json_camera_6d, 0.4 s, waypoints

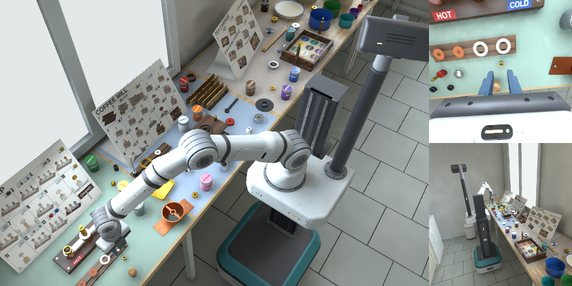R -341 377 1379, 0 62 79, 61 -62 49, 27. Base. Camera 1410, 0 -62 -78
{"arm": {"position": [-0.341, 0.377, 1.379], "rotation": [-0.794, -0.478, 0.376, 0.608, -0.624, 0.491], "gripper": 0.027}, "base": [0.000, 0.000, 0.000]}

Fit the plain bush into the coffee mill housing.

{"arm": {"position": [-0.337, 0.426, 1.438], "rotation": [-0.803, -0.467, 0.369, 0.595, -0.626, 0.504], "gripper": 0.027}, "base": [0.000, 0.000, -0.001]}
